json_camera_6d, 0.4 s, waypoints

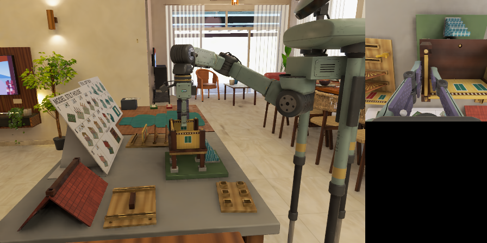R 4 -1 990, 2 97 24, 8 24 -97, 17. Base. Camera 384, -2 -97 -24
{"arm": {"position": [0.004, -0.001, 0.990], "rotation": [0.997, -0.034, 0.072, 0.078, 0.241, -0.967], "gripper": 0.017}, "base": [0.000, 0.000, 0.000]}

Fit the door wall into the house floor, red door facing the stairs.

{"arm": {"position": [0.004, -0.001, 0.990], "rotation": [0.997, -0.033, 0.072, 0.078, 0.241, -0.967], "gripper": 0.020}, "base": [0.000, 0.000, 0.000]}
